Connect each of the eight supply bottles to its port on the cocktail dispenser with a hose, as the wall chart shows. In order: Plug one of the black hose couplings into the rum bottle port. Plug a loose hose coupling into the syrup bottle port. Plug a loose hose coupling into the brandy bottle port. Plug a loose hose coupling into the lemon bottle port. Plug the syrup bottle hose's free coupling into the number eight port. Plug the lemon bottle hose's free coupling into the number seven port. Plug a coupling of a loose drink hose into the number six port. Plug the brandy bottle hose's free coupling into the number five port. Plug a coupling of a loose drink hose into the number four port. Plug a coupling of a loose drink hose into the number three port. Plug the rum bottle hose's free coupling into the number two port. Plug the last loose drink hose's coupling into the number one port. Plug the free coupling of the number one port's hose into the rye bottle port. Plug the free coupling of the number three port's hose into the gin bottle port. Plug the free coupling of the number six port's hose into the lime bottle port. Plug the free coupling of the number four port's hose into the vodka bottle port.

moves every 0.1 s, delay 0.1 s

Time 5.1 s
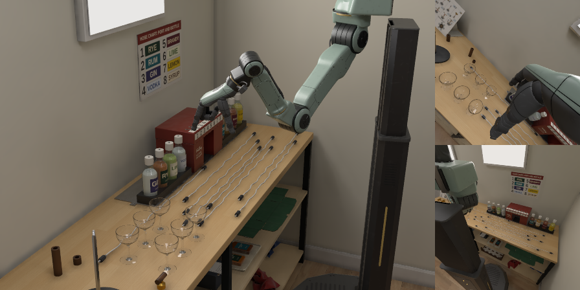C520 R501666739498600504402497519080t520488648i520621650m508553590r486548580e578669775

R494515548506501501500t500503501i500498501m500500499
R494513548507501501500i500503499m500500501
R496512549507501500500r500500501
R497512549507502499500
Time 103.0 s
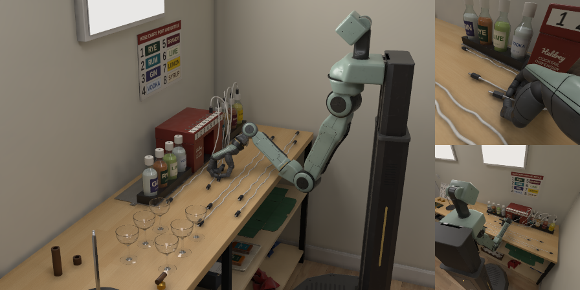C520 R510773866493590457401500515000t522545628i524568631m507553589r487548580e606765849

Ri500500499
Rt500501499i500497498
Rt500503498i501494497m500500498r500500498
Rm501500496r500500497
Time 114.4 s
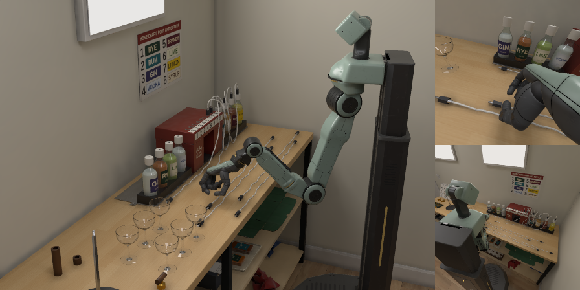C520 R501762799479590461413500549008t522537628i523576631m508552590r487548580e607767824

R500502501
R499511501
R499520501501501500500
R500522501
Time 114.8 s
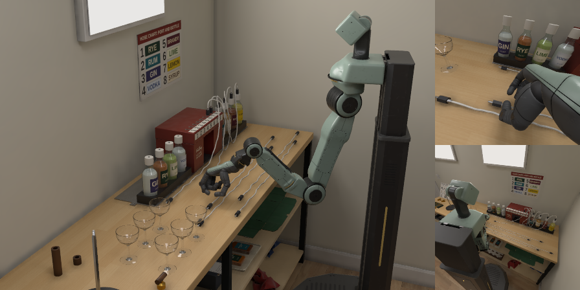C520 R501763800479590461413500549008t522537628i523576631m508552590r487548580e608768824

R500519500500501500500
R500515500500501500500
R500510500
hold
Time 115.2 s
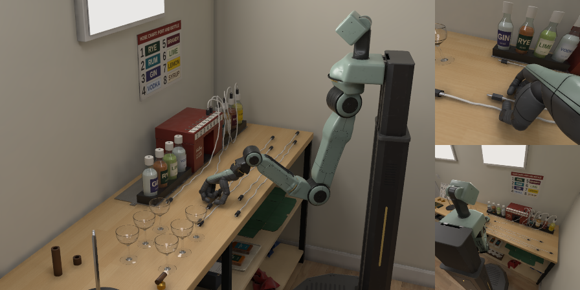C520 R501772800478590462413500550008t522537628i523576631m508552590r487548580e613769825

R501502500
R500502500501501500500t499501501i500498500
Rt500504501i501495500
R500502500500500500500
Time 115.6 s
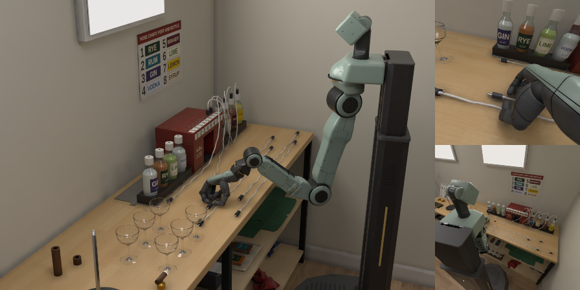C520 R501773800478590462414500551007t523537628i524575631m508552590r487548580e613769825

Ri501495500
Rt499503500i500495500
Rt499503500i500495500
Rt499504500i500495500
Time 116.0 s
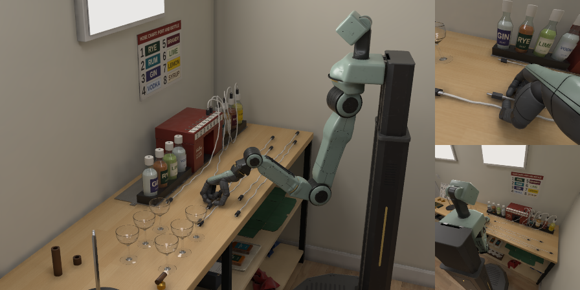C520 R501773800478590462414500550002t523540629i525569631m508552590r487548580e613769825

Rt499504500i501495500
Rt499505499i501495499
Rt499505500i501495499
Rt499501499i500499499
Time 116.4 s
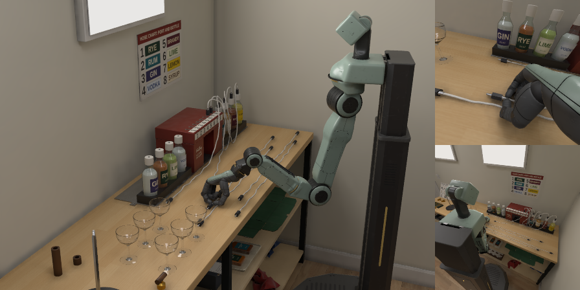C520 R501773800478590462414500551000t523543629i525564631m508552590r487548580e613769825

Rt499504498i500496498m500500498r500500499
Rt499505497i501495497m500500496r500500497
Rr500500496
Rm500500496
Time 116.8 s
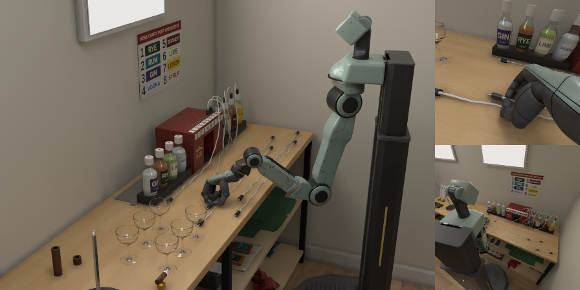C520 R501773800478590462414500551000t523543629i525563631m508552587r487548578e613769825

Rt500506497i501495497m500500496r500500497
Ri501494497m500500496r500500497
R500501501501500500500t500507497m500500496r500500497
R500493503505501499500t500508497i501493497m500500496r500501497
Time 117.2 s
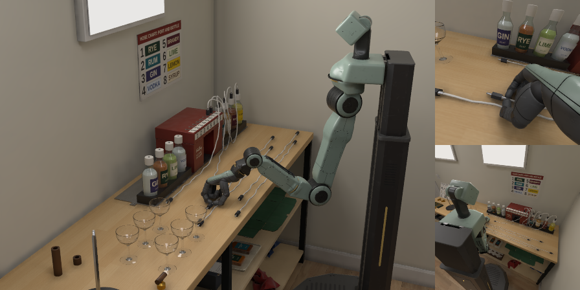C520 R501773800478590462414500551000t524543629i526562631m508552582r487549574e613769825

R499484507511502498500i501493496r500501497
R499477516515502497500t500509496m500501497r500501497
R500473527517503496500r500501497
R499472536518503496500i502492496m500501498r500501498
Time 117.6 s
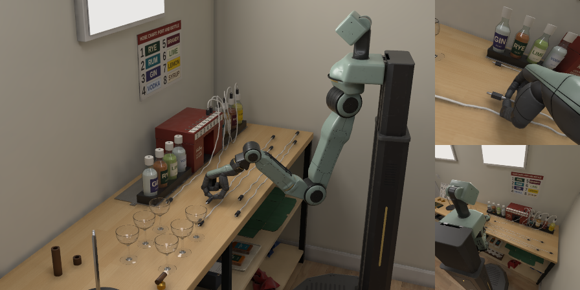C520 R501766806480596479415494552000t523543629i525562631m508553578r486550570e608767823

R498473542518502495500m500501498r500501498
R498475545517502495500r500501499
R498475546517503496500i500492495r500501499
R498476546516503496500
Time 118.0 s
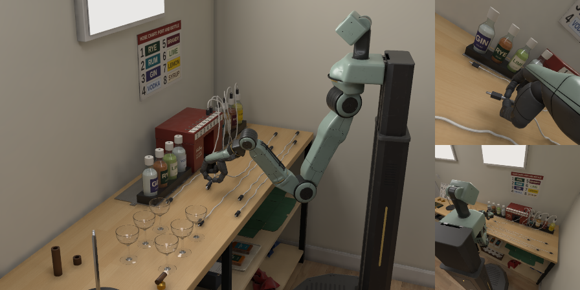C520 R501753828487599508417485553000t524543629i526562631m508554576r486551567e595763822

R498476546516503495500
R498475546515503495500t500509496
R499474545515504495500
R500473544514504494500
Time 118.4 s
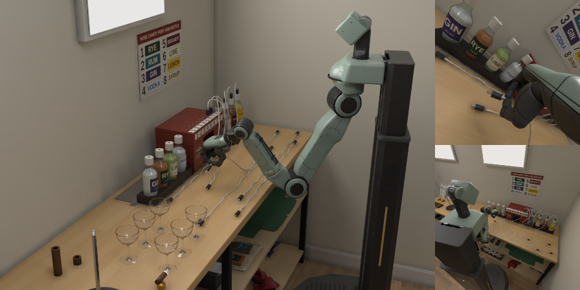C520 R501744846494596527418480553000t523544629i525562631m508554576r486552567e588760824

R501471543514504494500
R503470542513504494500
R504469542512504493500
R504469541512505492500
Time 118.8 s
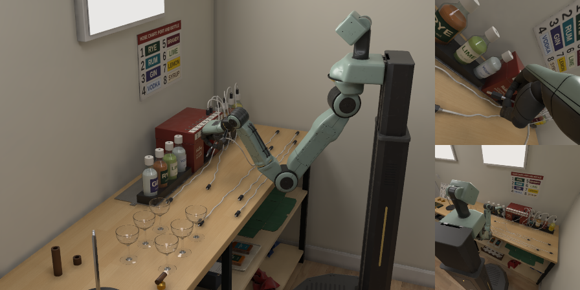C520 R502731866505589545419478554000t523544629i525562631m508554576r486552567e579755828

R503469541511505492500
R503469541510505492500
R503469542509505491500
R502470542509505490500
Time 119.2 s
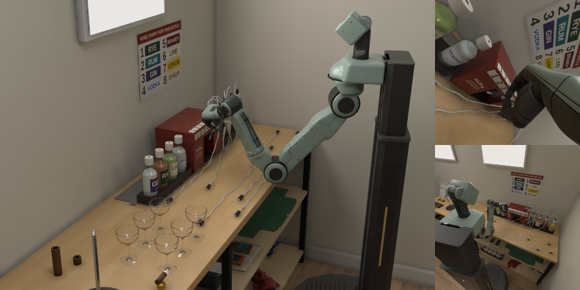C520 R505717885520580557420480556000t523544629i525562631m508554576r486552567e569747833

R500472544508506490500
R496476546508506489500
R493479547508506489500
R489484549507506488500
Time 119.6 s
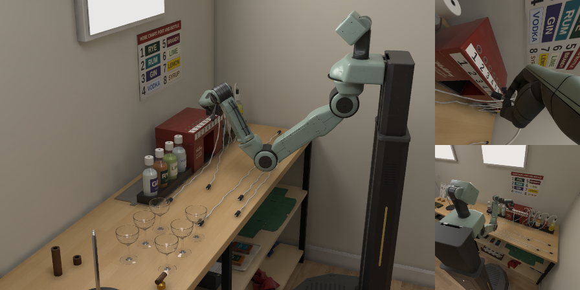C520 R505705905538568563423486562000t523544629i525562631m508554576r486552567e559737842

R486490549507506488500
R483497545506506488500
R481503539506506489500
R482507531506505490500
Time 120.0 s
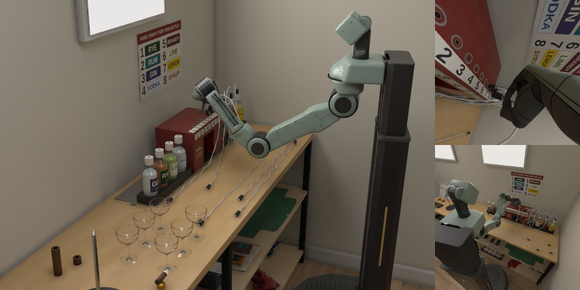C520 R500700926557553563428495569000t523544629i525562631m508554576r486552567e553726852

R484511523505504492500
R486512515504503493500
R489511509504503494500
R493508503
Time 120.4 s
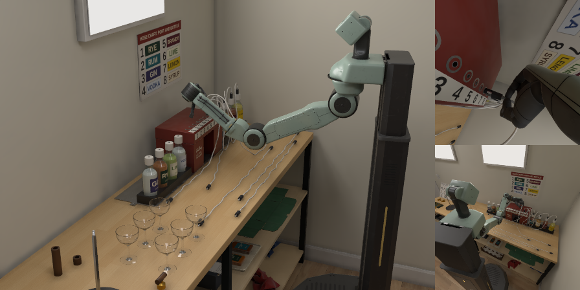C520 R494704935568541561433500574000t523544629i525562631m508554576r486552567e549717856

R497504500
R500501499500499500500t500508496i501493496
Rt500505497i501495497
Rt500504498i501496498m500500501r500500501
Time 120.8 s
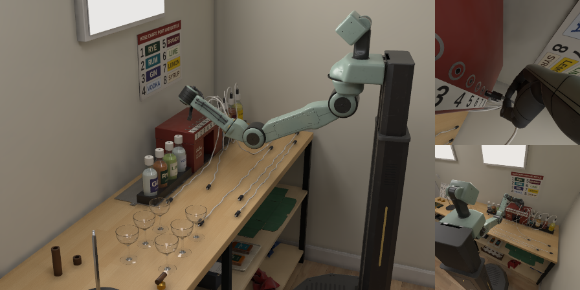C520 R493705936569539561434500575000t523544629i525562631m508554576r486552567e548716856

Rm500499502
Rr500499502
R500500500m500499502
hold
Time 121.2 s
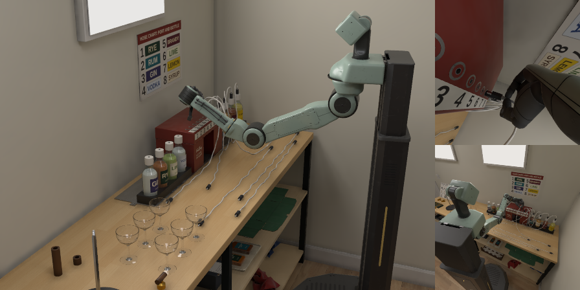C520 R493705936569539561433500575000t523543629i525562631m508553578r486551569e548717856

Rr500500501
hold
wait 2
R502504501497500503500
R502508502495500504500
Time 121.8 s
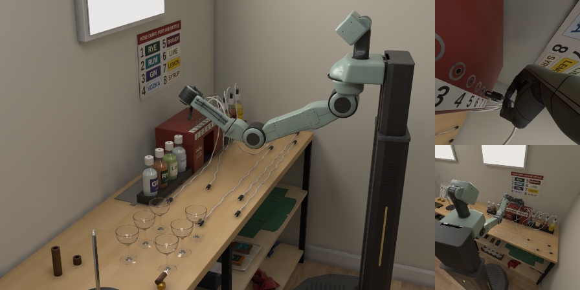C520 R493706936568540561433500575000t523543629i525562631m508553578r486551570e549717856

R502507502496500503500
R501505500
R500505500
R499506500
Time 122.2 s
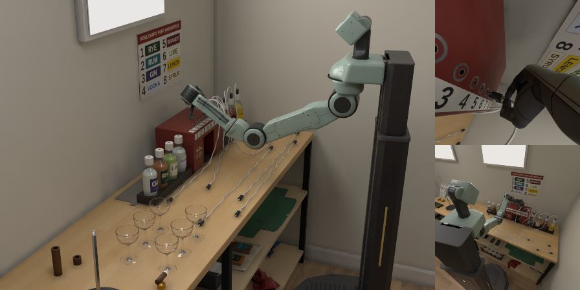C520 R493709936567545559433500575000t523543629i525562631m508553578r486551570e549718857

R500506500t500506498i501495497
Rt500507497m500501499r500500499
Ri501493496m500501498r500501498
Rt501508497
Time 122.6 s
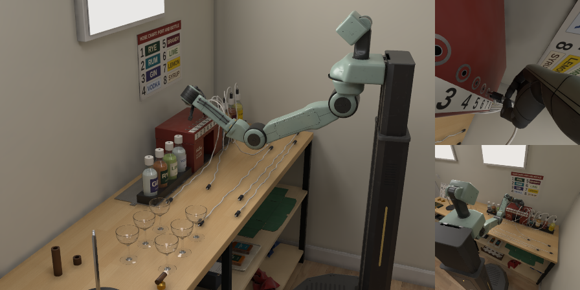C520 R493709936566545559433500575000t522543629i525563631m508553578r486551570e549718857

Rt501509496i501492495
R500506501m500500499r500500499
R500508501
R500510501
R500511501
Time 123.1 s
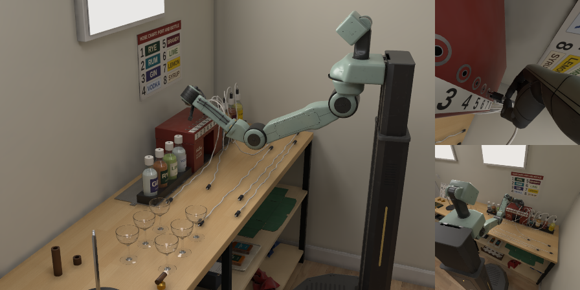C520 R493709936566545559433500575000t521544629i525563631m508554576r486552568e549718857

R499511501
hold
hold
hold
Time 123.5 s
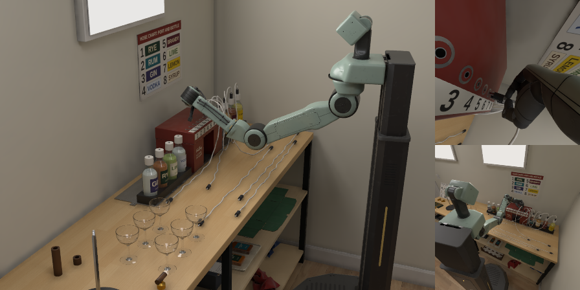C520 R493710936566546559433500575000t519544628i525564631m508554576r486552567e550718857

R500512502
R500515502
R500519501
R500523501
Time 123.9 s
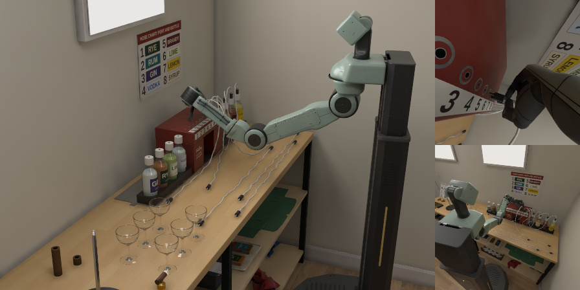C520 R493710936566546560433499575000t518544628i525564631m508554576r486552567e550718857

R500528502
R500531502
R500532502
R500533503
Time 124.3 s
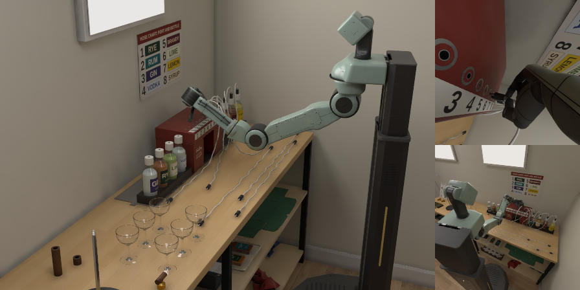C520 R493710935565546560433497574000t519545627i525565630m508554576r486552567e550719857

hold
hold
hold
hold
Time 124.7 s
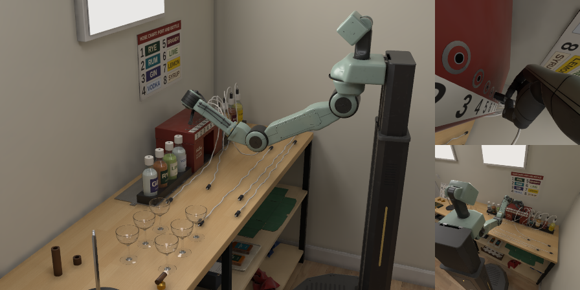C520 R493714936566546560433498574000t519545627i525564630m508554576r486552567e551720856

hold
R500513502
R500507502
R500502502
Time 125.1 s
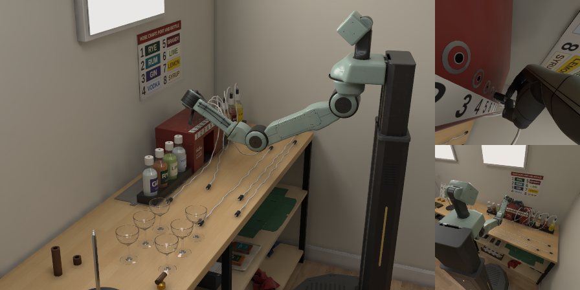C520 R493714936566546559433500574000t519544628i525564631m508554576r486552567e551720857

R500499501
R501498501t504504498i501496497m500500502r500499503
Rt504498500i500505499m500499505r500499506
Rt503494501i499511500m500497510r500496509
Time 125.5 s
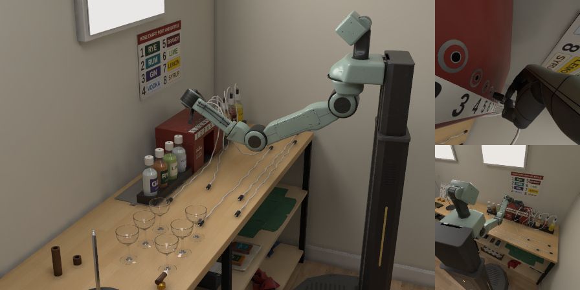C520 R493713936567545559433501574000t520544628i525563631m508554577r486551569e550720857

Rt502494501i498512501m499499510r500497508
Rt501494501i499508501m499500508r500499506
Rt500498500
Rr500501502
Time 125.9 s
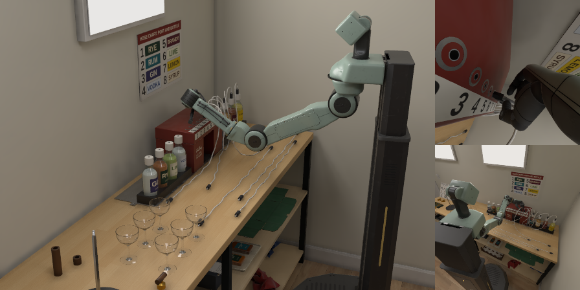C520 R493713936567545559433501575008t523537629i524575631m508552588r487548578e550720857

Rm500500501r500500501
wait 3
R493492493499499502500
R488483485498498504500
R492483478496495508500
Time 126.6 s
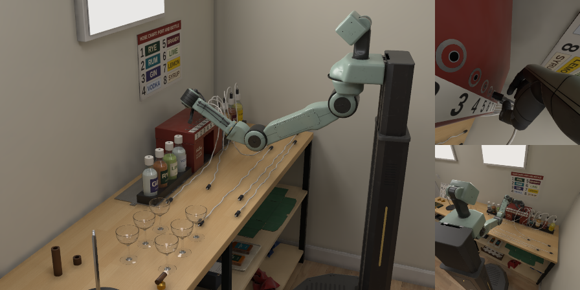C520 R492712935566546559433500574007t522537629i524576631m508552589r487548580e550719856

R500489473494492512500
R507495468493492514500
R511500464493492514500
R513505460493492514500
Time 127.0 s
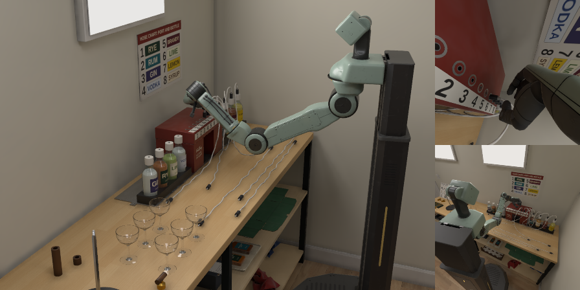C520 R490707923551560561426494567007t522537629i524576631m508552589r487548580e551723852

R515507457493492514500
R518509456492493514500
R519512456491493514500
R517516457491492513500
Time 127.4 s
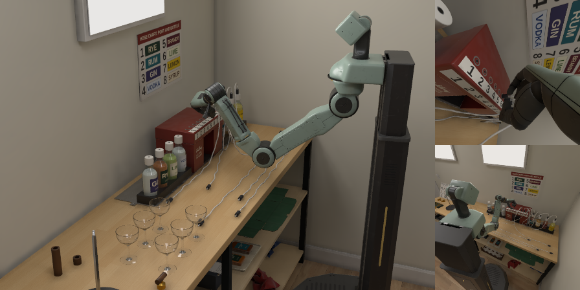C520 R497711902524577559420482557007t522537629i524576631m508552589r487548580e562739843

R515519458490492512500
R514522460488492510500
R511525462487491509500
R508527464485491508500
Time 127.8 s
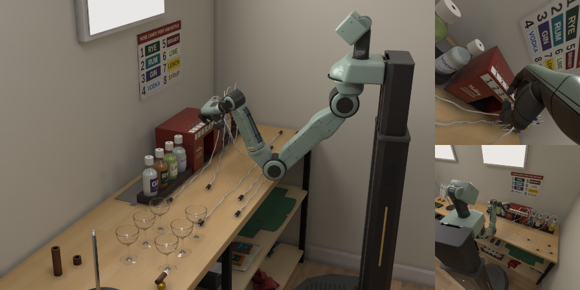C520 R502720884502588548417475549007t522537629i524576631m508552589r487548580e573750838

R505530466484492507500
R501531468484492505500
R499532470483492504500
R498532473482492503500
